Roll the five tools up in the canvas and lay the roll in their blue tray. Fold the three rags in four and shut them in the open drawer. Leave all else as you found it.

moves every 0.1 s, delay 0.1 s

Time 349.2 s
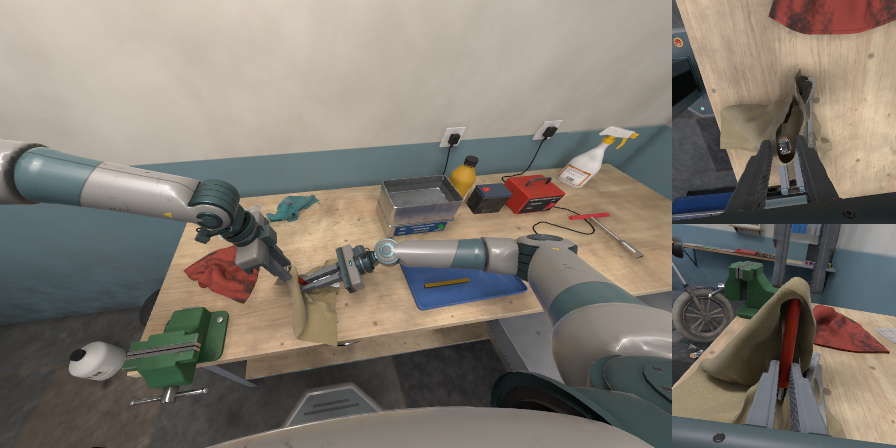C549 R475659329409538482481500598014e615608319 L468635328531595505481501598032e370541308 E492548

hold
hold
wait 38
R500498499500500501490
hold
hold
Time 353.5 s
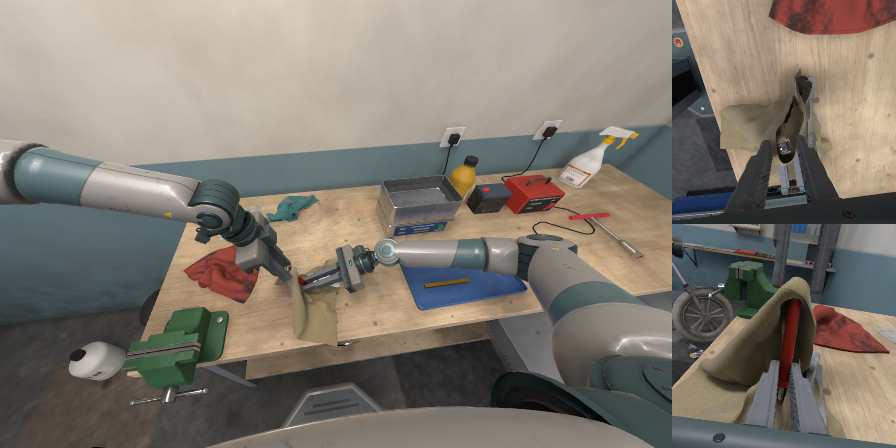C549 R475659330409538482481500598014e615608319 L468635328531595505481501598032e370541308 E492548

R500499498
hold
hold
hold
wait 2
L502497499500500500504
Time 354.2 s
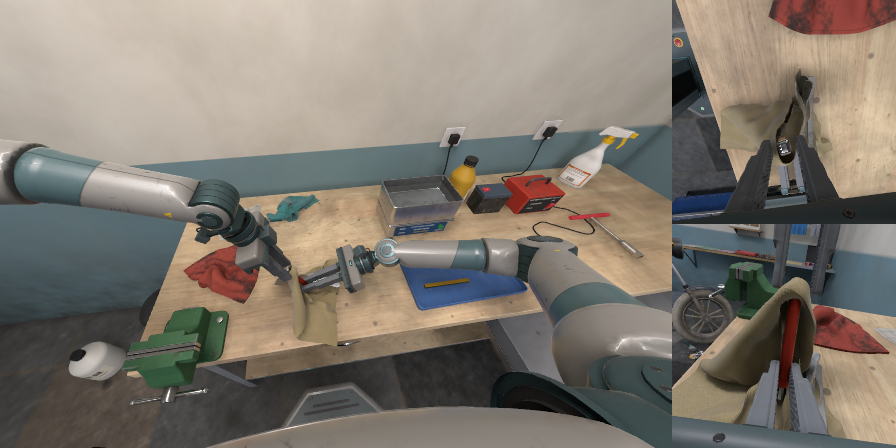C549 R475659329409537482481500598014e615609318 L468635328531595505481501598032e370541308 E492548

L503495499500500500506
L504492500
L505492500
L506493500
L508496500
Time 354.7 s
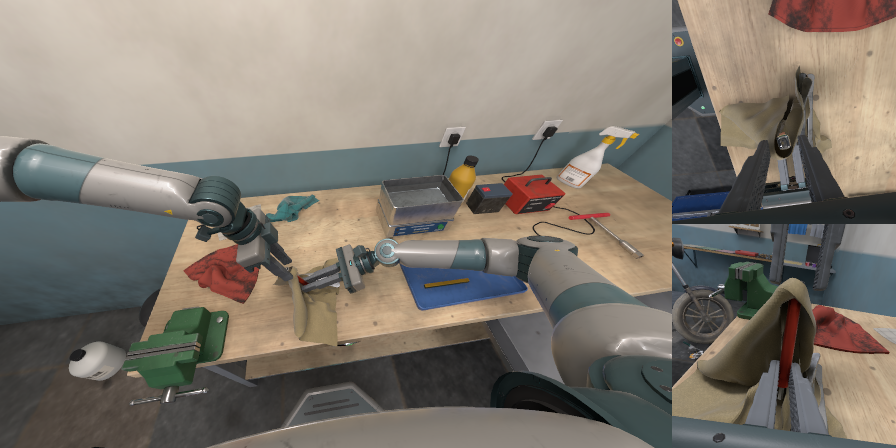C549 R475659329409537482481500598014e615609318 L469634328531595505481501598038e370539308 E492548

L509497501
L510499501501500500503
L509499501
L507501500
L505503499
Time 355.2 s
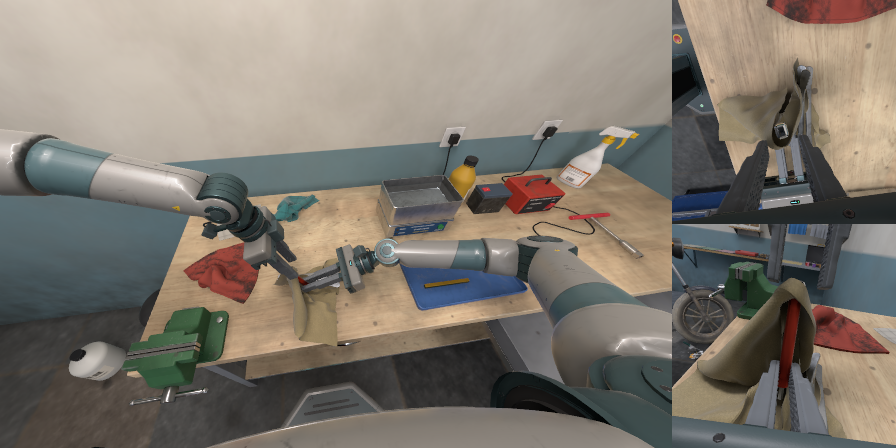C549 R475659329409537482481500598014e615609318 L473632329531595506481500598041e373539311 E492548

L503506498
L502507498
L502507499
hold
L501502499
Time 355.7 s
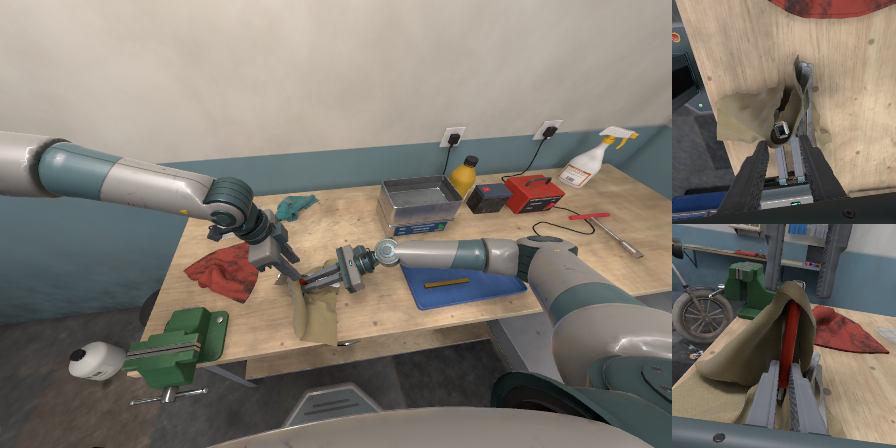C549 R475659329409537482481500598014e615609318 L474635329531595506481500598041e375541312 E492548

hold
hold
hold
L499499499500500500497
hold
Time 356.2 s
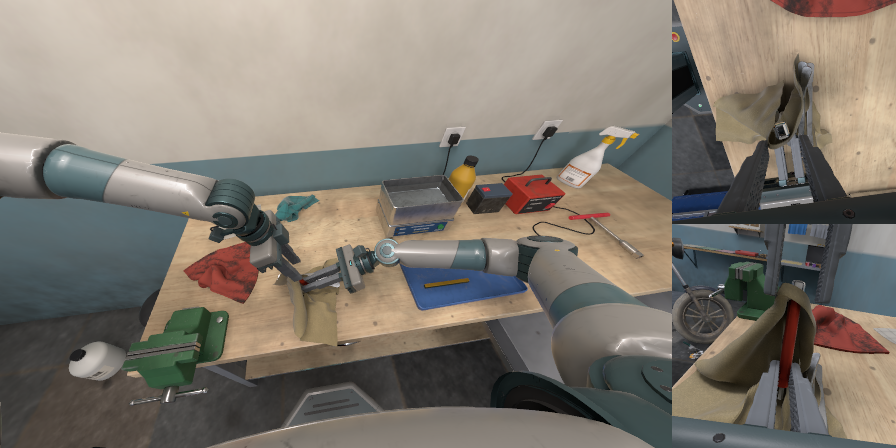C549 R475659329409537482481500598014e615609318 L474635329531595506481500598041e375542313 E492548

L500499499500500500497
hold
L500499499500500500497
hold
L500499499500500500497
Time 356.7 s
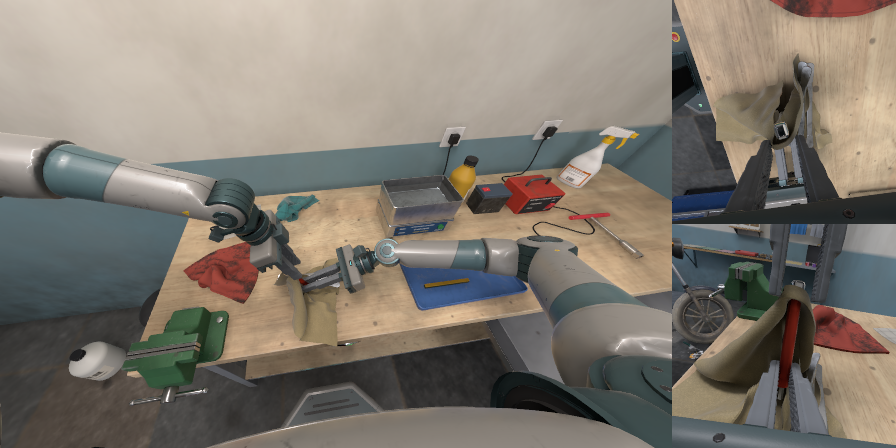C549 R475659329409537482481500598014e615609318 L474635329531595506481500598032e375541313 E492548

hold
L500499498500500500497
hold
hold
hold
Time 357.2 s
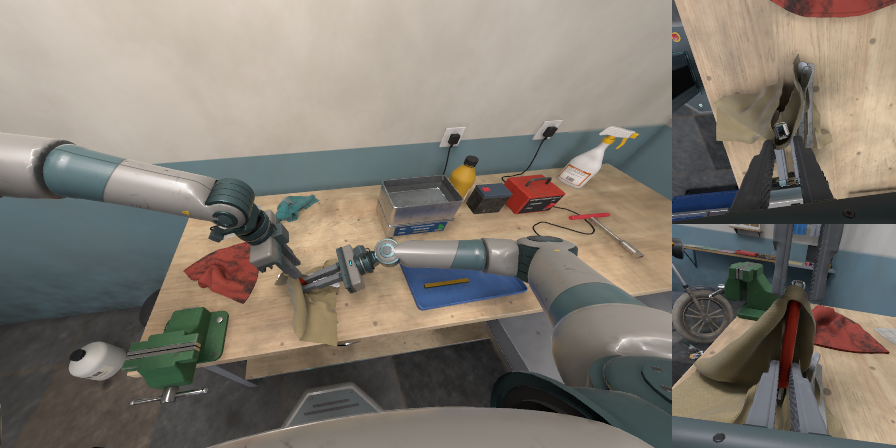C549 R475659329409537482481500598014e615609318 L474635329531595505481501598026e375541313 E492548

L500500499500500500497
hold
L500500499500500500497
hold
hold
